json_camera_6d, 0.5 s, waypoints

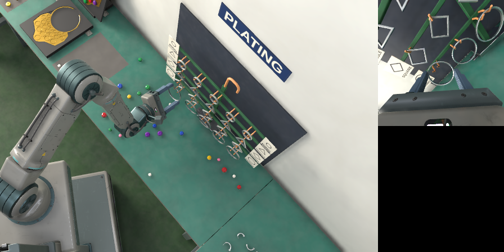R -61 -119 1499, 70 -53 48, 28 83 49, 66. Base. Camera 1485, 9 -30 -95
{"arm": {"position": [-0.061, -0.119, 1.499], "rotation": [0.654, 0.207, -0.727, 0.283, 0.825, 0.489], "gripper": 0.066}, "base": [0.000, 0.000, 0.000]}

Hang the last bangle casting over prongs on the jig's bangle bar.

{"arm": {"position": [-0.056, -0.121, 1.516], "rotation": [0.663, 0.198, -0.722, 0.284, 0.826, 0.487], "gripper": 0.056}, "base": [0.000, 0.000, 0.000]}
